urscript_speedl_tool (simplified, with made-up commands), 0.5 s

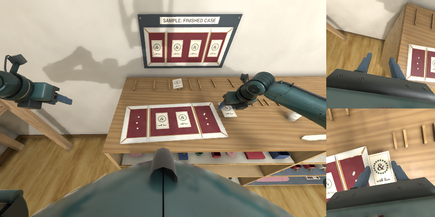R 316 438 405, -2 93 36, 100 1 4, 60. L -375 310 315, -1 86 51, 100 1 1, 50. Base. Head 0 48. Camera 485, 0 74 67, 100 0 0

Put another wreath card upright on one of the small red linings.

right: speedl(in_tool([-0.044, -0.176, -0.006, 0.00, 0.00, -0.02]), a=5)
right: rq_move(122)
left: speedl(in_tool([0.000, 0.000, 0.000, 0.00, 0.00, 0.00]), a=5)
left: rq_move(140)
set_base([0.000, 0.000, 0.000])
set_head([0.00, 0.00])
